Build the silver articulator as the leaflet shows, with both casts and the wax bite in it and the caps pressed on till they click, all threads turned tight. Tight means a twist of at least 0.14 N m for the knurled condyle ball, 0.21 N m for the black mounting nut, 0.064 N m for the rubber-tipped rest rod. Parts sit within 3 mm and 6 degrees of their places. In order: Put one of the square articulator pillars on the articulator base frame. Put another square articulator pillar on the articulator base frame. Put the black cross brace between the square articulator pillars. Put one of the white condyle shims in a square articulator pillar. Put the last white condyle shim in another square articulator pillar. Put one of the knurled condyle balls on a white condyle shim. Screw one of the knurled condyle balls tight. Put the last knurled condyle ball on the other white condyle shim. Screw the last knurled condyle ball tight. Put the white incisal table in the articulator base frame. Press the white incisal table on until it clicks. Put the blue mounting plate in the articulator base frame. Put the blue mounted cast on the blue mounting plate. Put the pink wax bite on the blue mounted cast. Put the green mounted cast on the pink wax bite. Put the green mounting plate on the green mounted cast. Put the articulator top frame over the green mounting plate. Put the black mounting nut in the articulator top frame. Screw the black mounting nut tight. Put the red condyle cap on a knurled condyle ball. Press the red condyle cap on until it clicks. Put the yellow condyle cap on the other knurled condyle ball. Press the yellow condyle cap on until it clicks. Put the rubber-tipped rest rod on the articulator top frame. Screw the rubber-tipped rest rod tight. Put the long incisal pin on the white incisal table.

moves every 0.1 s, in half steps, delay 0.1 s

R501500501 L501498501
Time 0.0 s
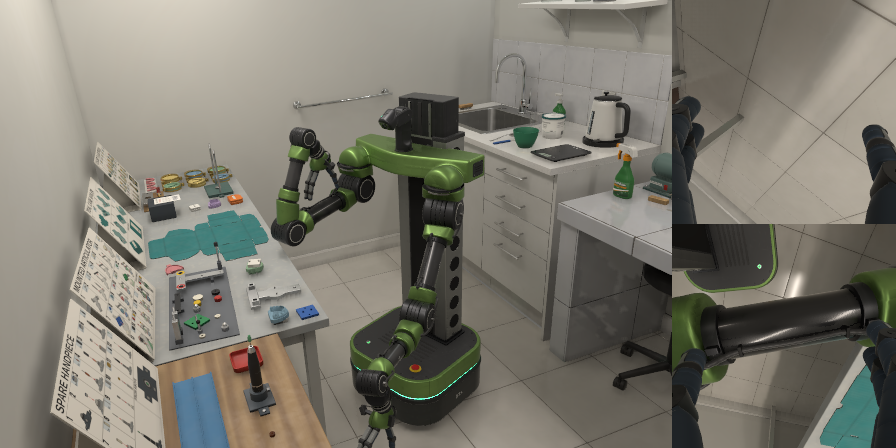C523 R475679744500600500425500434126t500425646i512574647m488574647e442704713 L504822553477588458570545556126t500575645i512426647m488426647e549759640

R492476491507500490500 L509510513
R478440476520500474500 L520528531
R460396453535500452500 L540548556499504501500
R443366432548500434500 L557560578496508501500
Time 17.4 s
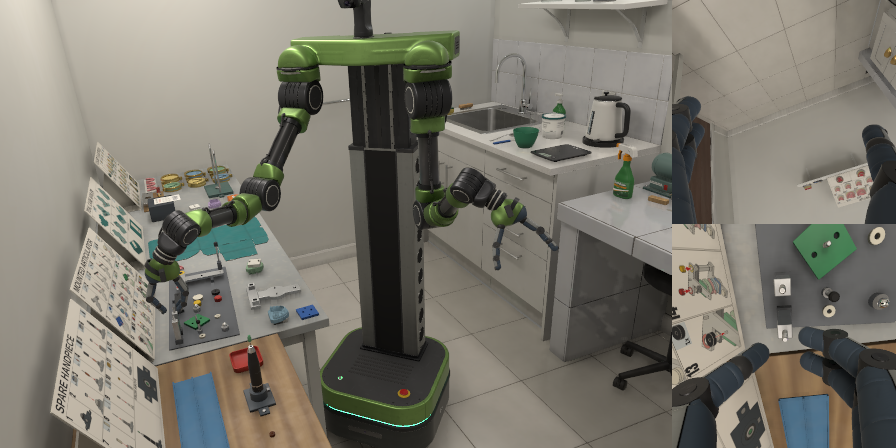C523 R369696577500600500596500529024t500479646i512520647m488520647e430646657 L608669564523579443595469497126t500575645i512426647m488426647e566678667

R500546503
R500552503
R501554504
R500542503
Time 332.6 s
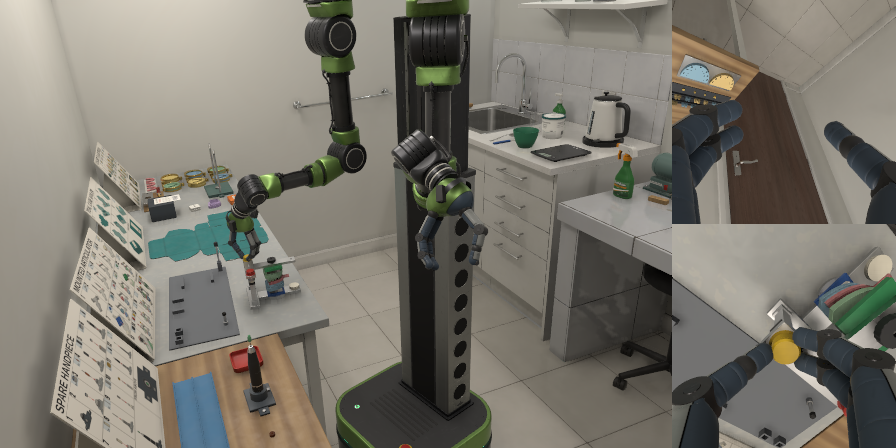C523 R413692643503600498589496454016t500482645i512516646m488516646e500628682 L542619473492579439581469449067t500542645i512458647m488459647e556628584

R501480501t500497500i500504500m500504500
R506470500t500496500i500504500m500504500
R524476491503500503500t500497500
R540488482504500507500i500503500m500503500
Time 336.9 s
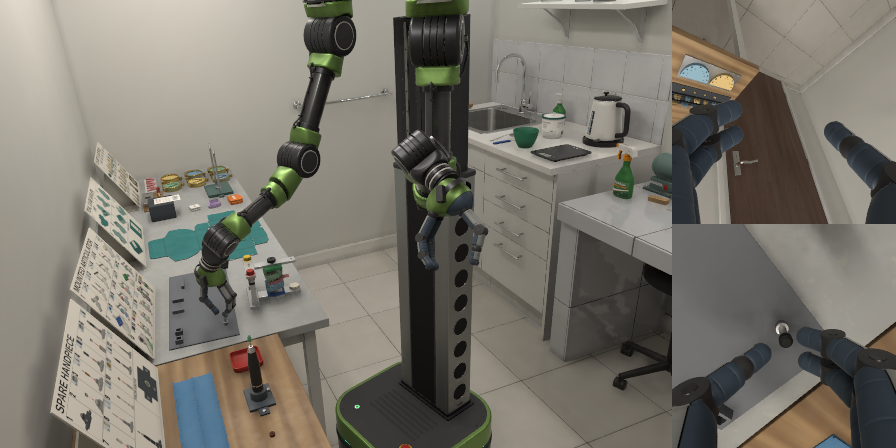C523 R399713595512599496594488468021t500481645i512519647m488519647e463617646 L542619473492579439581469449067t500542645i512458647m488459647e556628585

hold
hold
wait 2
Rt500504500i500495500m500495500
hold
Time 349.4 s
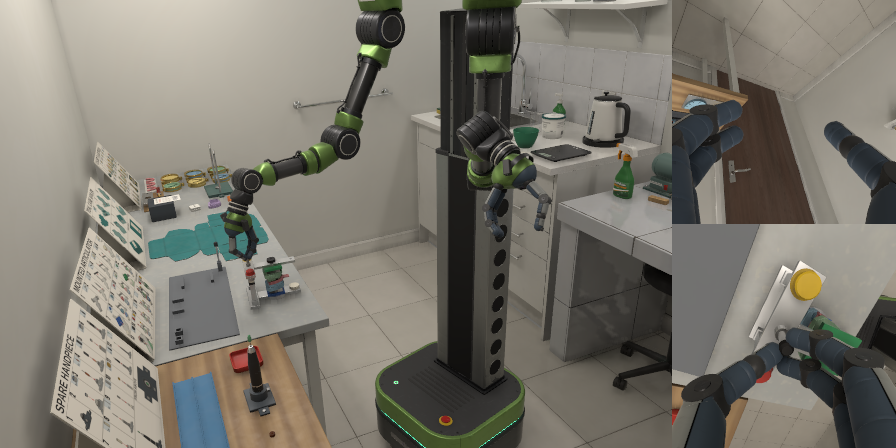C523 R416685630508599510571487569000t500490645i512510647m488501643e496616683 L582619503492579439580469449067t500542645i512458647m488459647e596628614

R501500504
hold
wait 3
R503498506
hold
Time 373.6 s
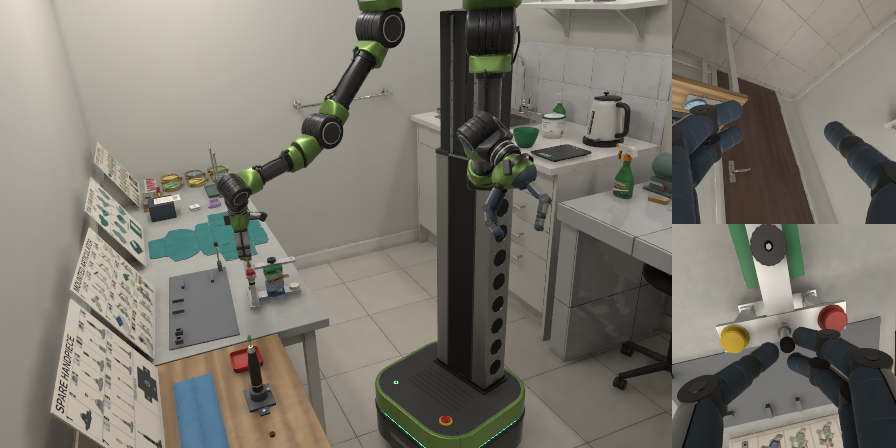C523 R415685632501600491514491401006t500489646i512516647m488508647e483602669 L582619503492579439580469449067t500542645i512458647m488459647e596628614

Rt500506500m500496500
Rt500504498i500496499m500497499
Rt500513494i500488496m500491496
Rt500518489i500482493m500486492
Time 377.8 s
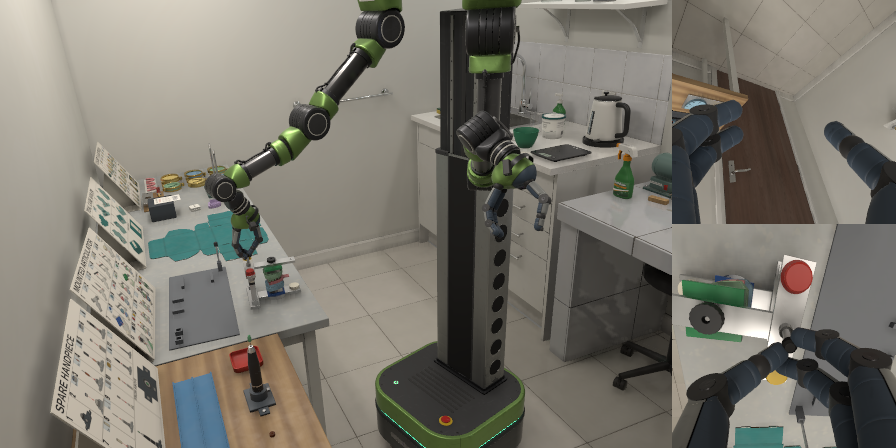C523 R417685633492600496411491455000t500495644i512514646m488499644e474595670 L582619503492579439580469449067t500542645i512458647m488459647e596628614

R506496503500538500500
R506498503500528500500
hold
hold
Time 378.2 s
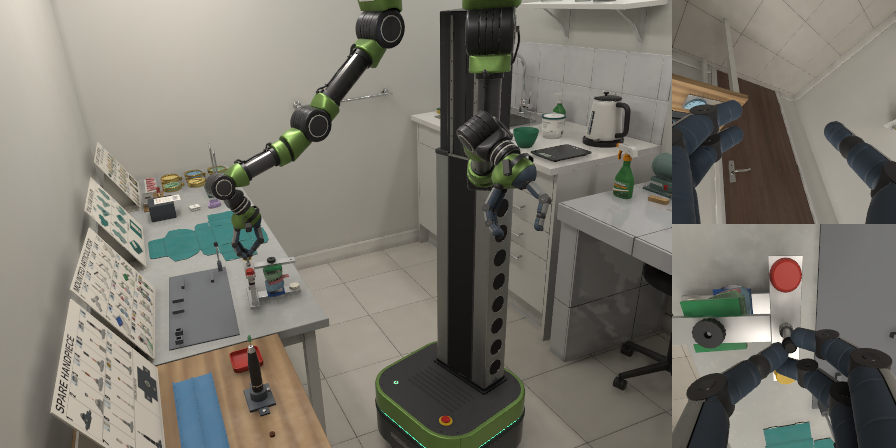C523 R417685633491600498405491471000t500495644i512514646m488499644e475597671 L582619503492579439580469449067t500542645i512458647m488459647e596628614

hold
hold
R504496502500512500500
R504496502500522500500t500520489i500475487
R504496502500522500500
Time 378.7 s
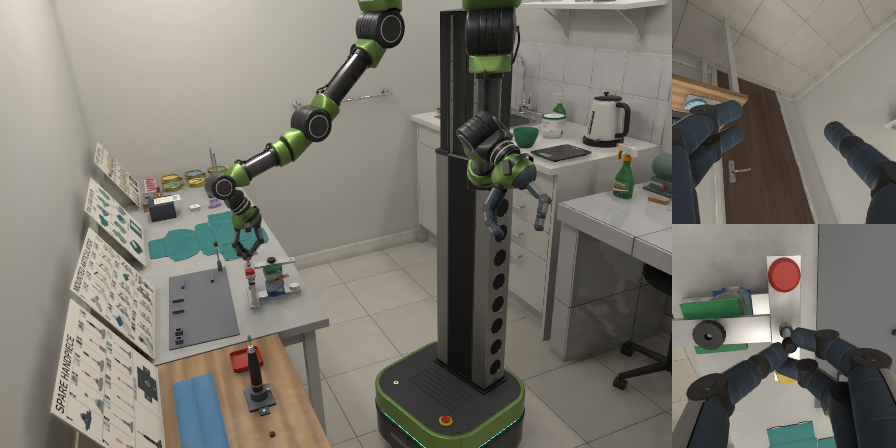C523 R418685633491600498404491475000t500495644i512514646m488499644e475597672 L582619503492579439580469449067t500542645i512458647m488459647e596628614

hold
hold
hold
hold
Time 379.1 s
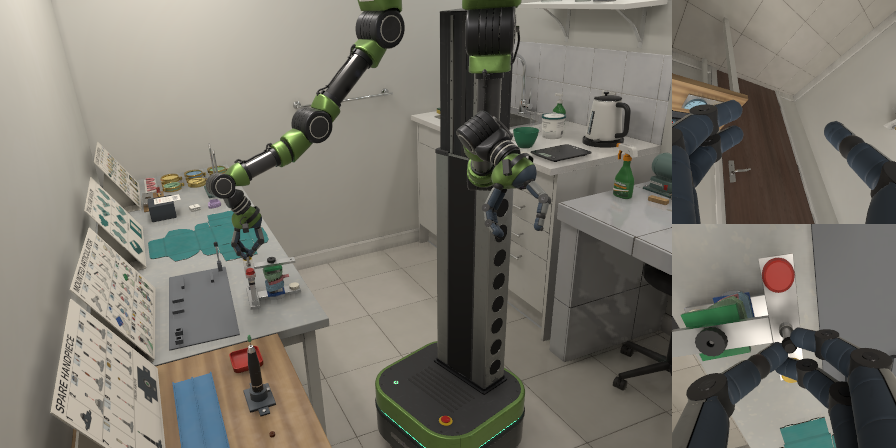C523 R418685633491600499402491482000t500494644i512514646m488498644e475598672 L582619503492579439580469449067t500542645i512458647m488459647e596628614

Rt500511495i500487495m500493496
Rt500501500i500499500m500499500
Rt500499500i500501500m500501500
Rt500497500i500502500m500502500
Rt500497499i500503499m500503499
Rt500491500i500507499m500513500
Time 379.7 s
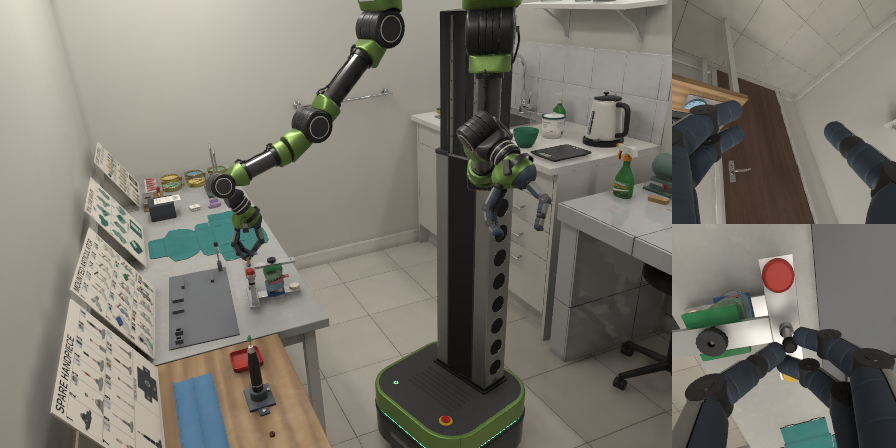C523 R418685633491600499402491482000t500492645i512517647m488501644e475598672 L582619503492579439580469449067t500542645i512458647m488459647e596628614

Rt500489501i500510500m500516502
Ri500507500m500515502
Rt500495501i500501501
Rt500497500i500496500m500505501
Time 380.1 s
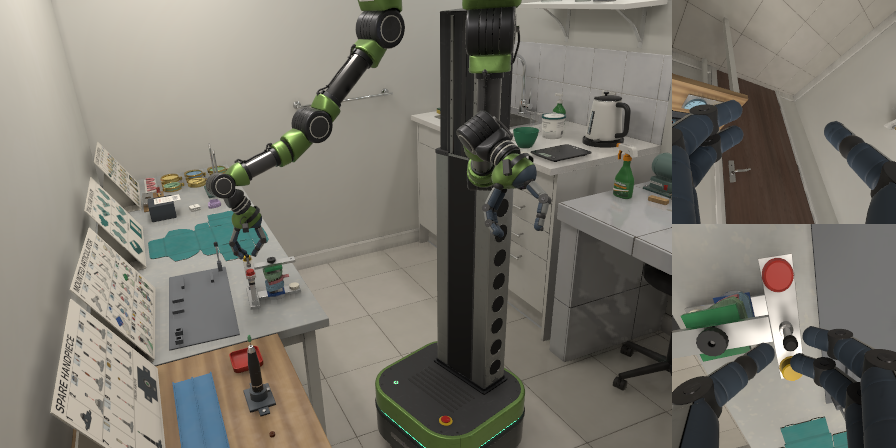C523 R418685633491600499402491482022t500482645i512525646m488516646e475598672 L582619503492579439580469449067t500542645i512458647m488459647e596628614

Ri500494500
Rt500499500i500496500
hold
hold
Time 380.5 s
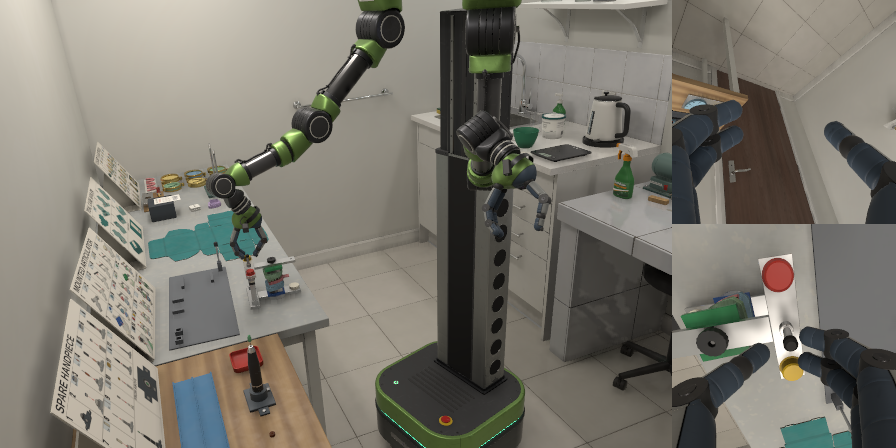C523 R418685633491600499402491482023t500479645i512520647m488519646e475598672 L582619503492579439580469449067t500542645i512458647m488459647e596628614

hold
hold
R501500501
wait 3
R501498501499498501500
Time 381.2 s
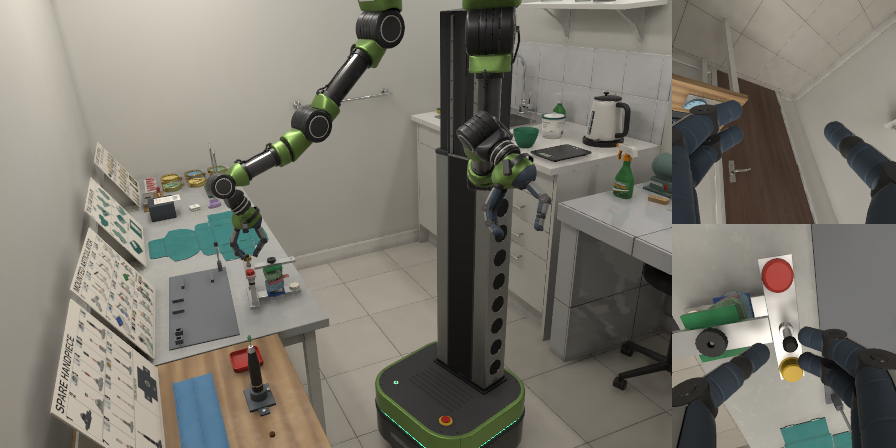C523 R418685633491600499402491482023t500479645i512520647m488519646e475597672 L582619503492579439580469449067t500542645i512458647m488459647e596628614

R501498501500490500500
R498498504500454500500
R496498504500414500500
R494496503500384500500
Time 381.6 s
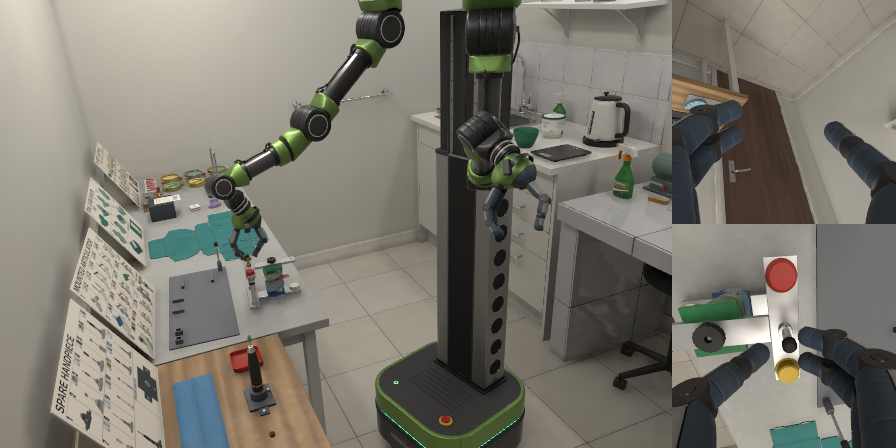C523 R417685633492600496408491461023t500479645i512520647m488519646e474595670 L582619503492579439580469449067t500542645i512458647m488459647e596628614

R496496504500378500500
R500496503503410500500
R501498504503450500500
hold
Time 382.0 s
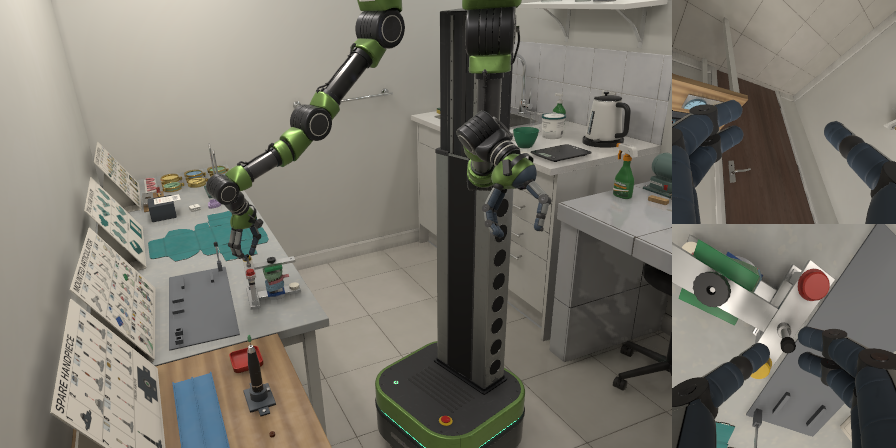C523 R416685633495600493443491418023t500479645i512520647m488519646e475595668 L582619503492579439580469449067t500542645i512458647m488459647e596628614

hold
hold
hold
Rt500505500i500495500m500496500
hold
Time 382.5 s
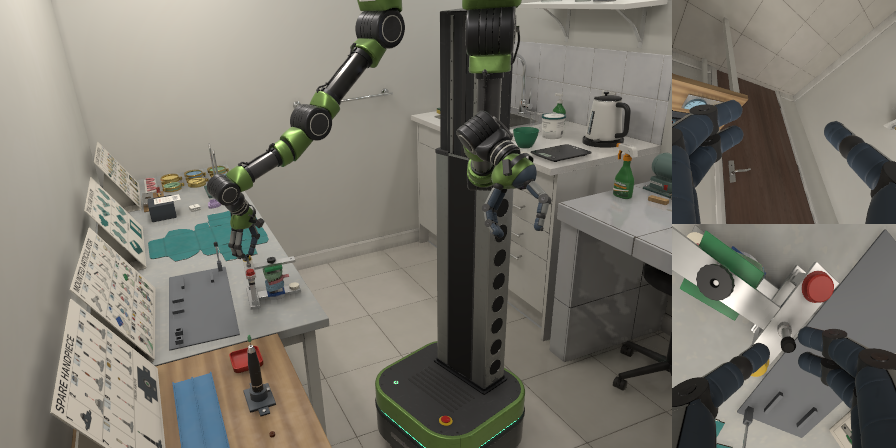C523 R416685633495600493445491417021t500480645i512519647m488518646e475594667 L582619503492579439580469449067t500542645i512458647m488459647e596628614

Rt500505500i500495500m500496500
Rt500505500i500494500m500496500
Rt500505500i500494500m500496500
Rt500505500i500499499m500496500
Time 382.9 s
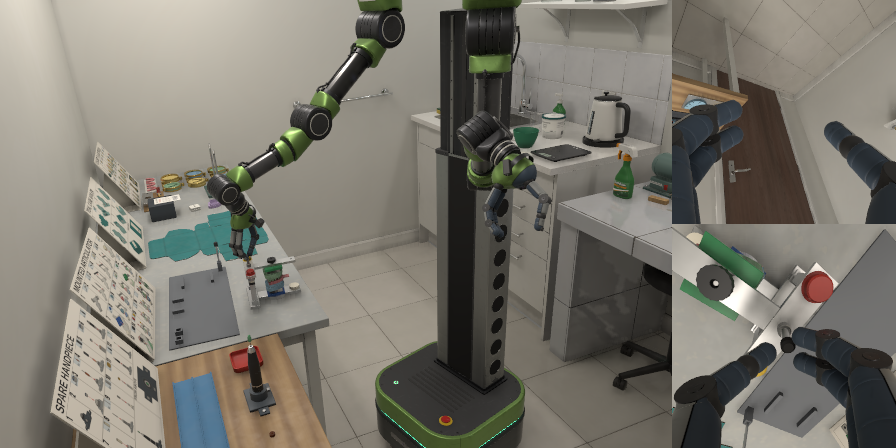C523 R416685633495600493445491417010t500487645i512514647m488513646e475594667 L582619503492579439580469449067t500542645i512458647m488459647e596628614

Rt500505500i500500499m500495500
R504498504t500505500m500496500
Rt500505500m500495500
Rt500499500m500495500
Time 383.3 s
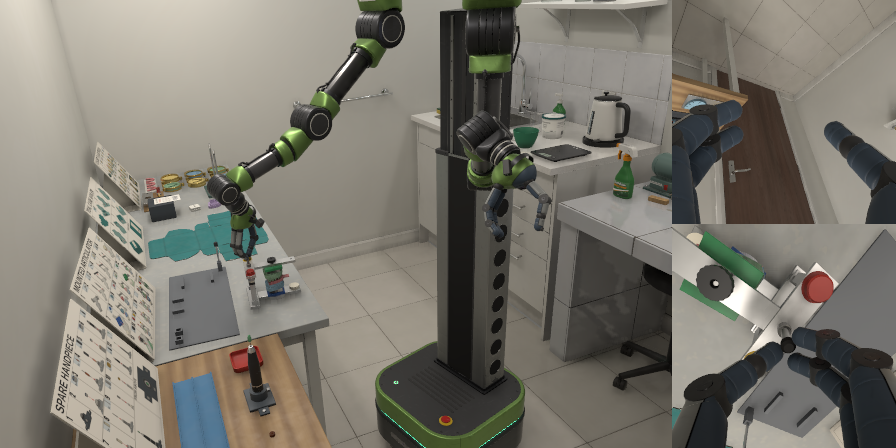C523 R416685633495600493445491417003t500492646i512515647m488509646e475595667 L582619503492579439580469449067t500542645i512458647m488459647e596628614

Rt500501500m500498500
Rt500511495i500491497m500494497
Rt500521489i500483493m500488493
Rm500488493
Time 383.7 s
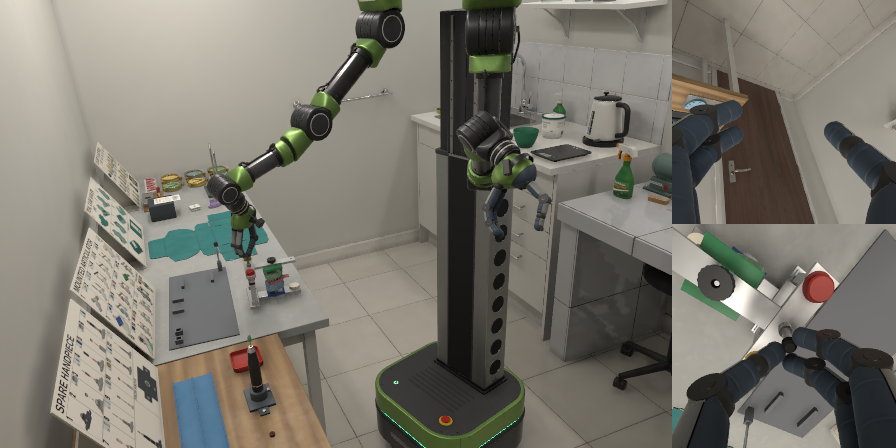C523 R416685633495600493445491417000t500495645i512515647m488503645e475595667 L582619503492579439580469449067t500542645i512458647m488459647e596628614

R503496503500502500500i500481492
R501496501500506500500m500491496
R504496502500514500500t500517490i500480491m500490495
R504496502499524501500t500518490
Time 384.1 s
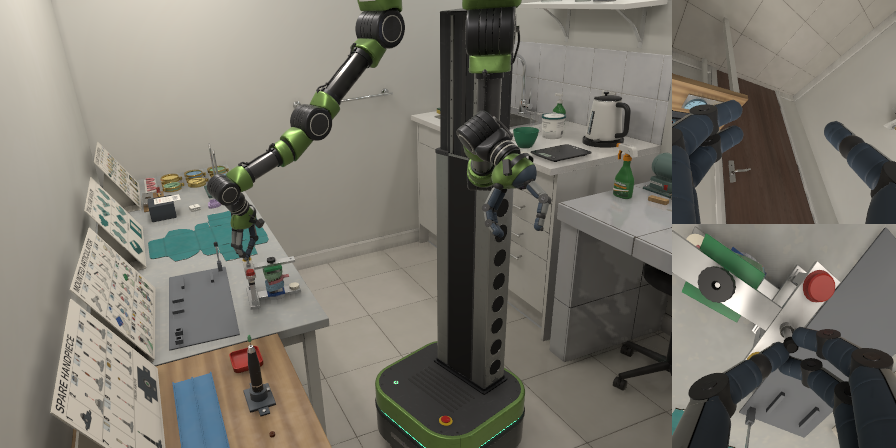C523 R416685633495600493442492419000t500495644i512515647m488501644e475594667 L582619503492579439580469449067t500542645i512458647m488459647e596628614

R506496503499534501500i500479491m500490495
R506496503500540500500t500519489
R506496503499534499500m500489495
Ri500478490m500489494
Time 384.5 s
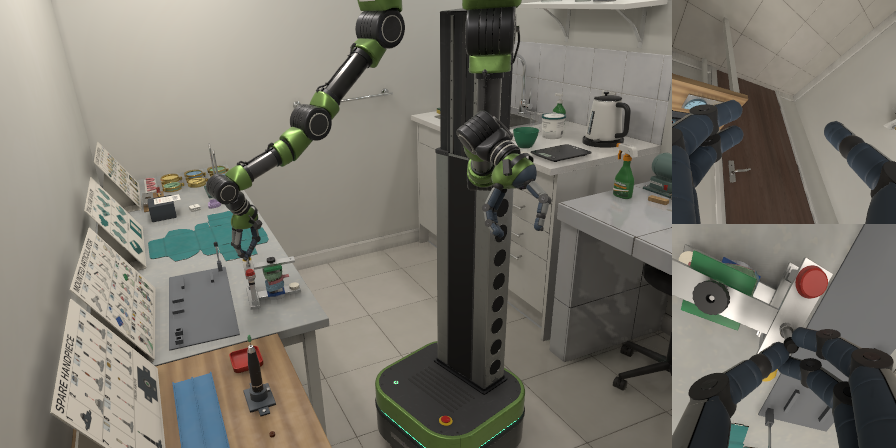C523 R417685633493600494427491432000t500496644i512515647m488501644e474594668 L582619503492579439580469449067t500542645i512458647m488459647e596628614

R503496503500510500500t500522487i500476489m500487493
Rt500523486
hold
Ri500475488
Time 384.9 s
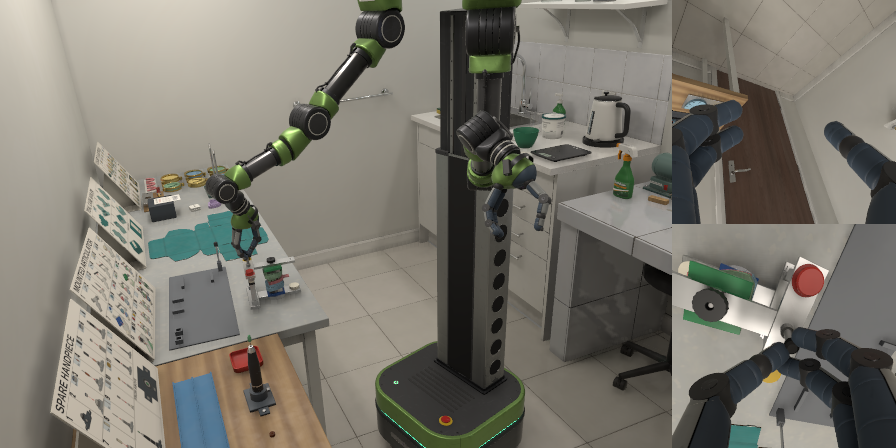C523 R417685633493600495424491436000t500496644i512515647m488500643e474594668 L582619503492579439580469449067t500542645i512458647m488459647e596628614

Rt500520488i500477490m500489494
Rt500515492i500482492m500493496
Rt500509496i500486495m500498499
Rt500508496
R503498503500506500500t500509496
R503498503500516500500i500486495
R504498502500526500500
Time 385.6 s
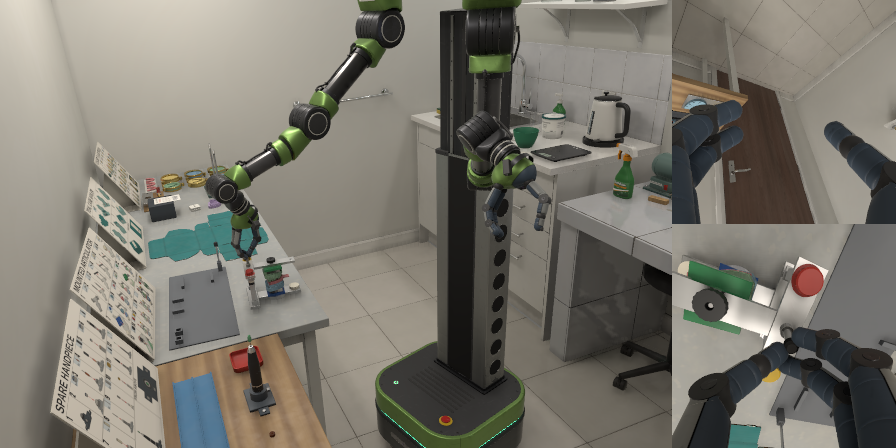C523 R417685633493600495423491437000t500495645i512515647m488502644e474594668 L582619503492579439580469449067t500542645i512458647m488459647e596628614

R506498503500530500500t500511495i500486494m500496498
R506496503500532500500t500514493i500484493m500494497
R506496503499532499500t500516491i500482492m500492496
R506498503499528499500t500518489i500479490m500490494
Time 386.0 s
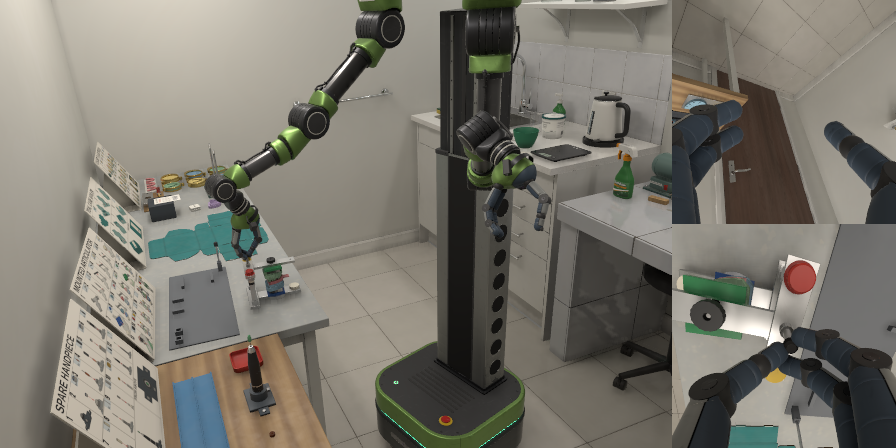C523 R417685633492600496413491451000t500495645i512515647m488501644e473594669 L582619503492579439580469449067t500542645i512458647m488459647e596628614

R504498502t500521488i500477489m500488493
R504496502499508501500t500522486i500475487m500487492
Rt500522487i500475488m500487493
hold
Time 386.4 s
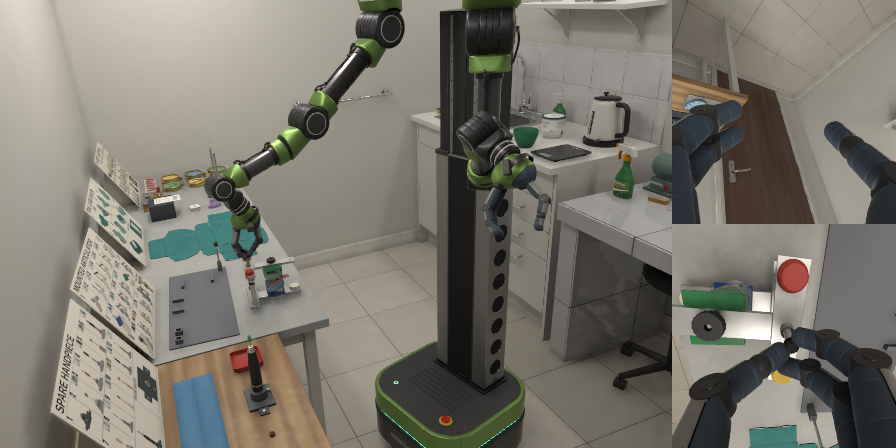C523 R417685633492600496409491460000t500496644i512515647m488500643e474595670 L582619503492579439580469449067t500542645i512458647m488459647e596628614

hold
hold
hold
hold
R504498502500516500500
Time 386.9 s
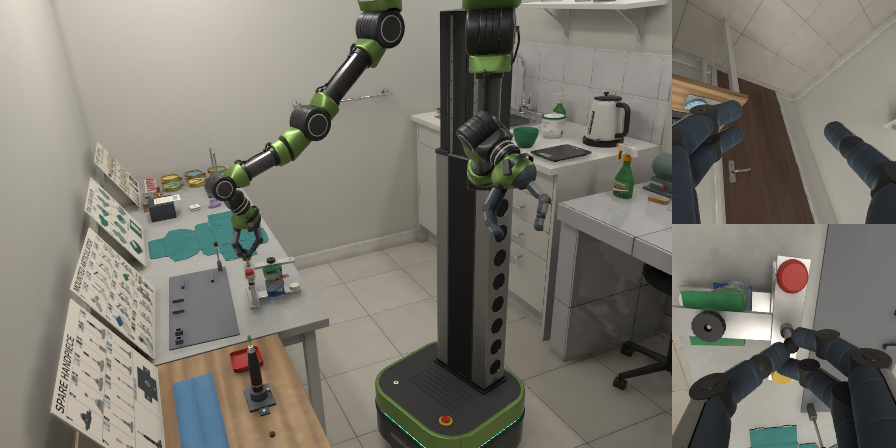C523 R417685633492600496409491460000t500496644i512515647m488499643e474596670 L582619503492579439580469449067t500542645i512458647m488459647e596628614

R504498502500530500500
R504496502500528500500
hold
hold
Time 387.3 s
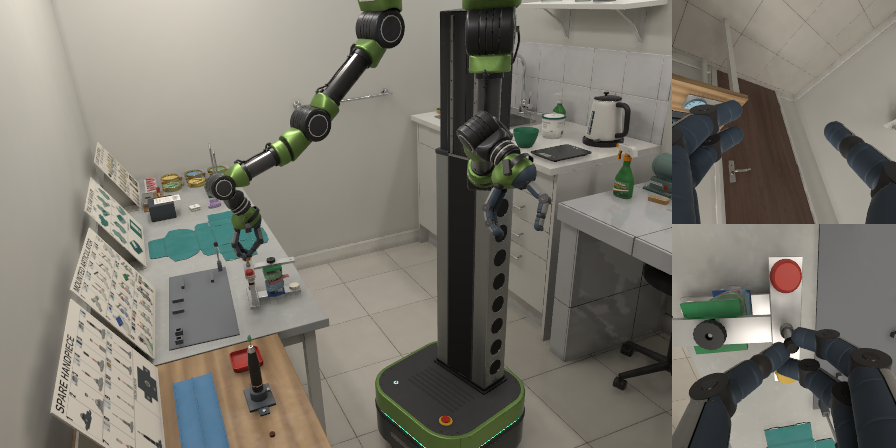C523 R417685633491600497404491472000t500496644i512515647m488499643e474596671 L582619503492579439580469449067t500542645i512458647m488459647e596628614

hold
hold
Rt500521487i500474487
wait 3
Rt500511495i500486495m500494497
Rt500501500i500499500m500499500
Rt500499500i500501500m500501500
Rt500498500i500503500m500502500
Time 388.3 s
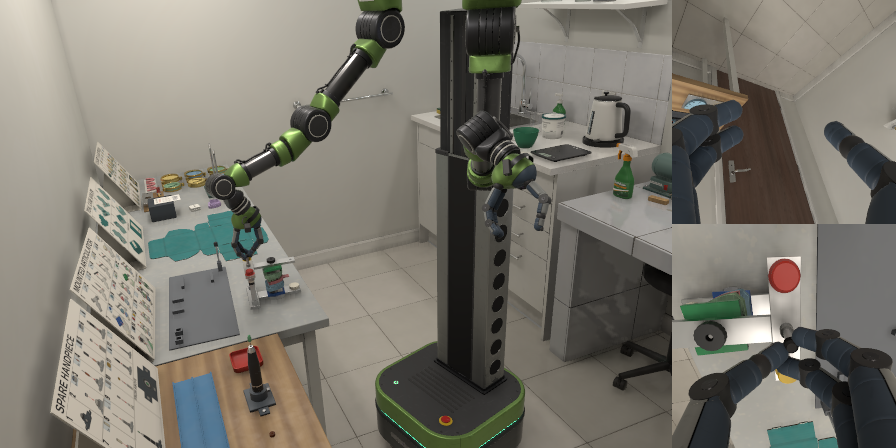C523 R417685633491600497404491473000t500494645i512516647m488501644e474597671 L582619503492579439580469449067t500542645i512458647m488459647e596628614

Rt500497499i500503499m500504499
Rt500490500i500507499m500511501
Rt500488500i500509499m500515502
Rt500489501i500506500m500514503
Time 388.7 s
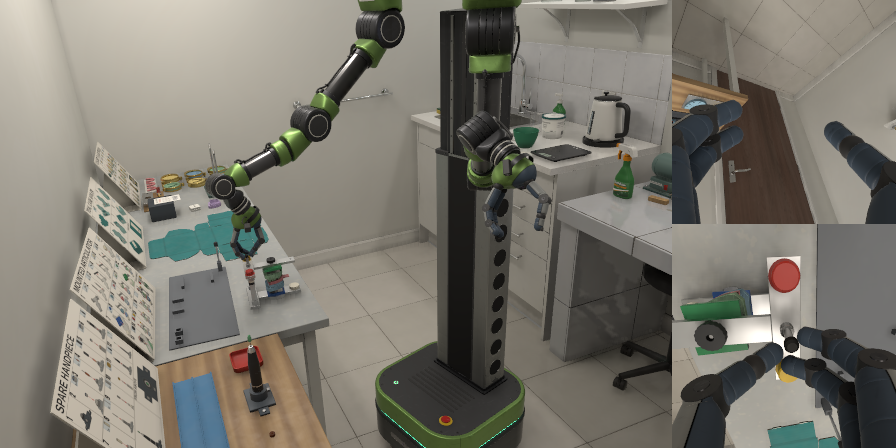C523 R417685633491600498404491473013t500486645i512522646m488509644e474596671 L582619503492579439580469449067t500542645i512458647m488459647e596628614

Ri500501500
Ri500496500m500505501
Ri500495500m500503501
hold
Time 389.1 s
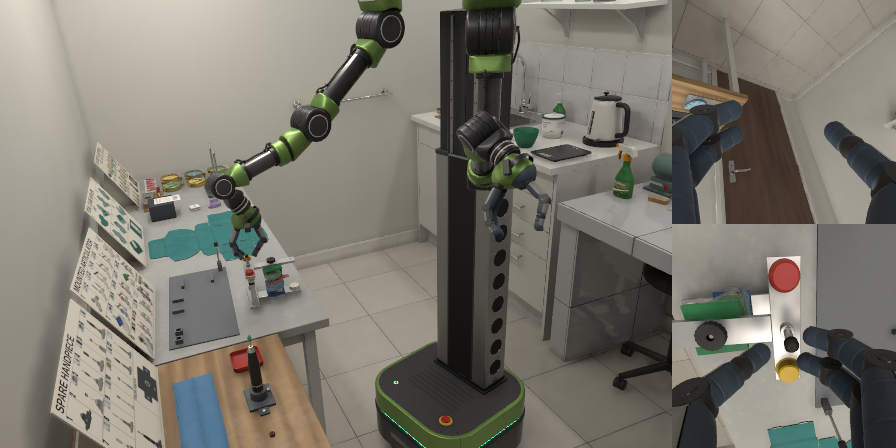C523 R417685633491600498404491473023t500480645i512522646m488518646e474596671 L582619503492579439580469449067t500542645i512458647m488459647e596628614

hold
hold
hold
R503490503494500511500t500502500i500497500m500498500
R504482504488500519500t500504499i500497499m500496499
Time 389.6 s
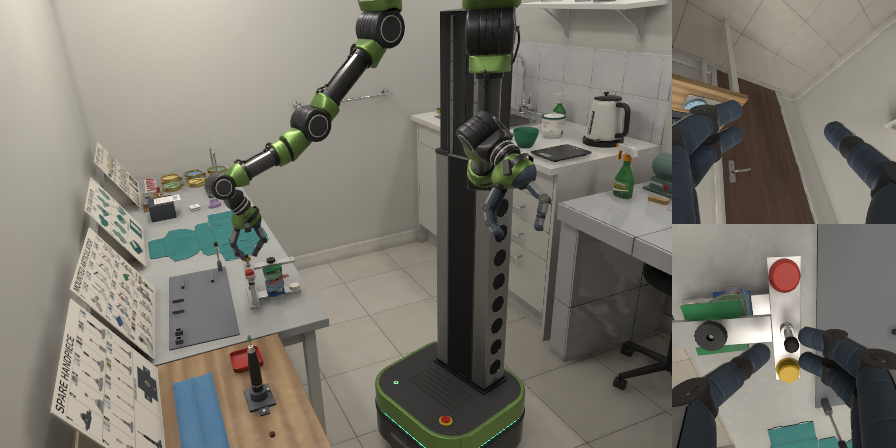C523 R417685632490599497404489473022t500480645i512520646m488519647e476598672 L582619503492579439580469449067t500542645i512458647m488459647e596628614

R507476507483496529500t500500501i500500501m500499500
R502470514481480539500t500507498i500495499m500494499
R493468525487458545500t500499500i500501500m500500501
R475472547503428538500i500499500
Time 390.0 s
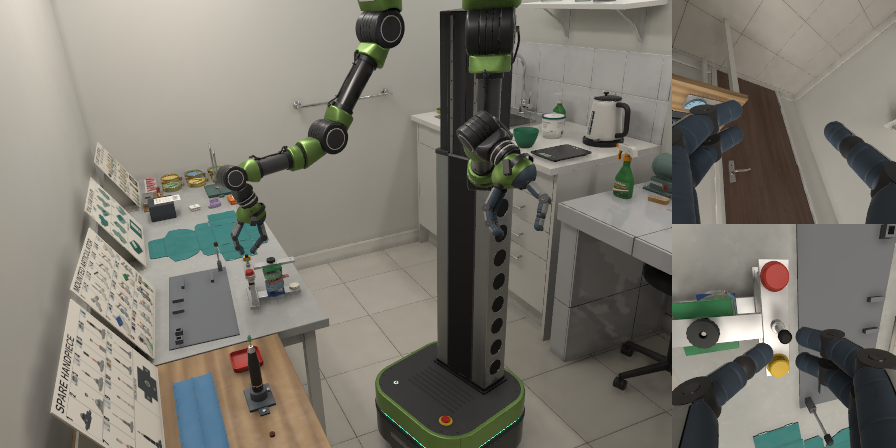C523 R417680634472595485412468466014t500485644i512516646m488515646e491613681 L582619503492579439580469449067t500542645i512458647m488459647e596628614

R455480569523406525500t500497501
R437492582538396503500m500501500
R430500589545392484500
R425502596545392472500
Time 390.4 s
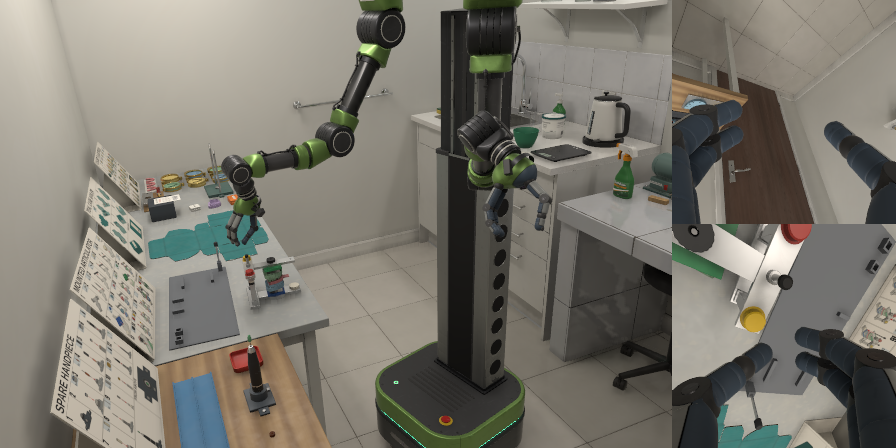C523 R407678646474595483448472420018t500482645i512517647m488516647e488612682 L582619503492579439580469449067t500542645i512458647m488459647e596628614

R425504601540390469500
R423508608531384480500
R423512611522380491500
R424518613516378499500
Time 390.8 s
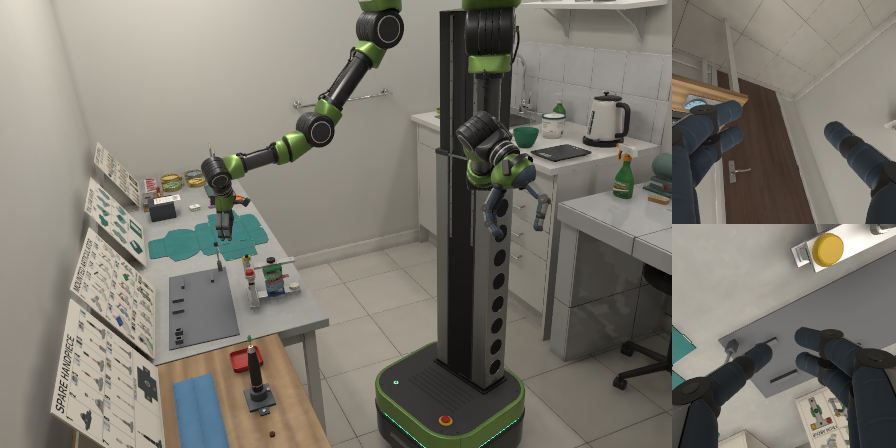C523 R394680663496600492508493401018t500482645i512517647m488517647e476604683 L581619503492579439580469449067t500542645i512458647m488459647e596628614

R427522607513378502500
R432528598513380502500
R443534582511390503500
R459538556510412505500
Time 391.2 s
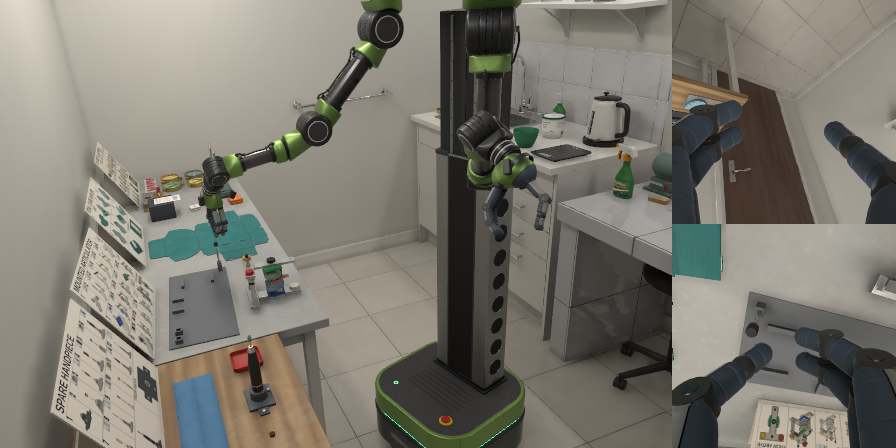C523 R383685680500600498570498429018t500482645i512517647m488517647e475605691 L582619503492579439580469449067t500542645i512458647m488459647e596628614

R476536533507436505500
R489524515503464503500
hold
hold
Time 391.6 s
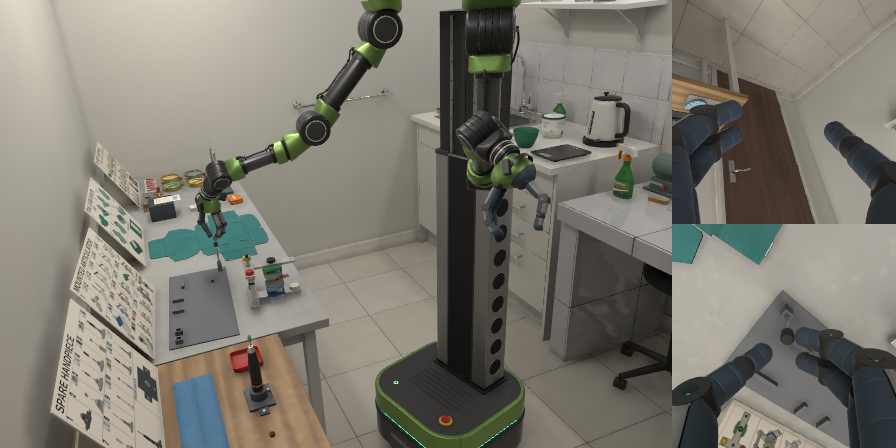C523 R379690684499600500587501451018t500482645i512517647m488517647e475605694 L582619503492579439580469449067t500542645i512458647m488459647e596628614

hold
hold
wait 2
R503500500500498500500
hold
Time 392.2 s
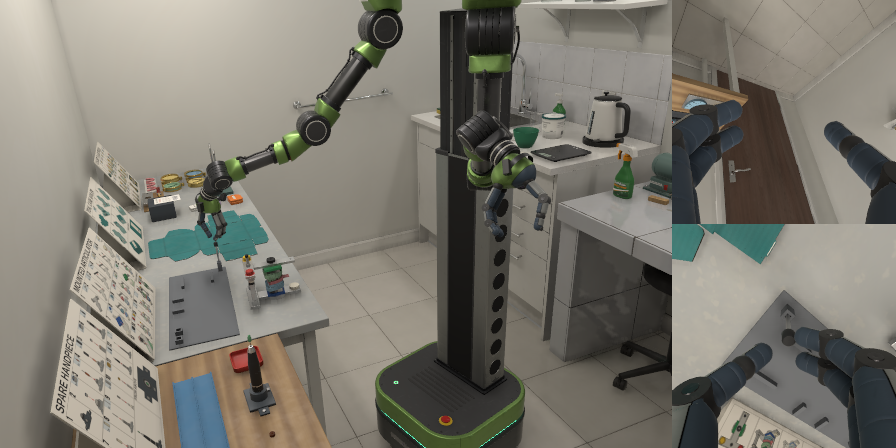C523 R379690684499600500587501451018t500482645i512517647m488517647e475606694 L582619503492579439580469449067t500542645i512458647m488459647e596628614

hold
R503498500
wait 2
R503506500
R503514500
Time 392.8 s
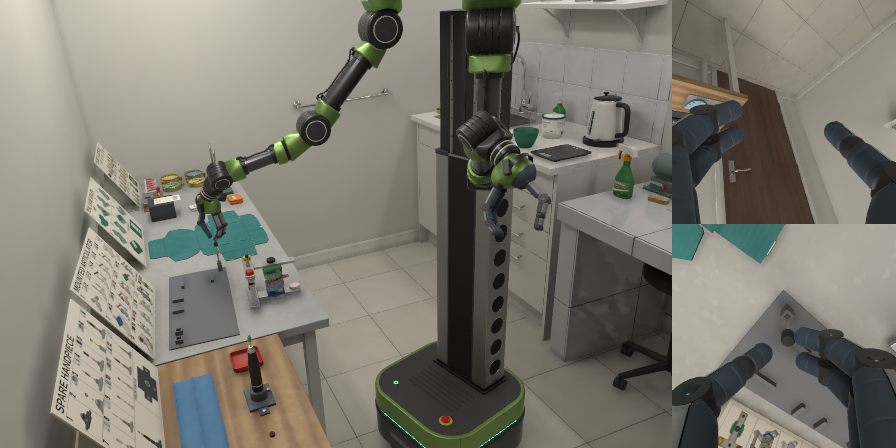C523 R379691684499600500588501452018t500482645i512517647m488517647e475605694 L582619503492579439580469449067t500542645i512458647m488459647e596628614

R503522500
R501526499
R503524500
R503516500
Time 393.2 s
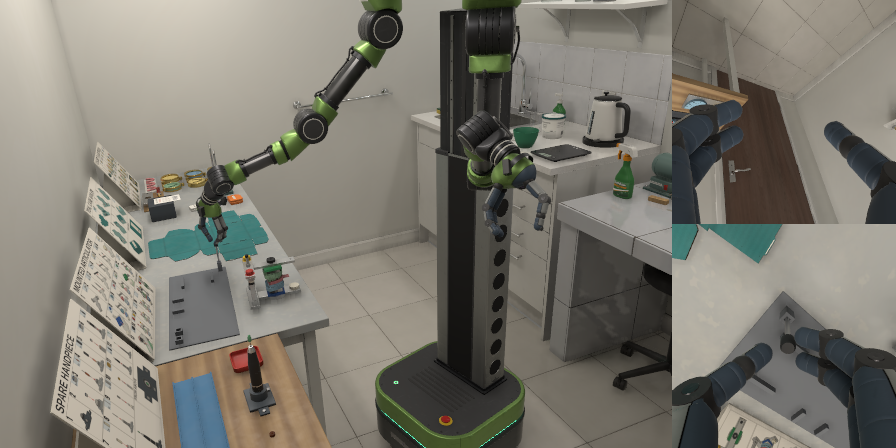C523 R379695684499600500588501452018t500482645i512517647m488517647e472603693 L582619503492579439580469449067t500542645i512458647m488459647e596628614

hold
R504502502
hold
hold
hold
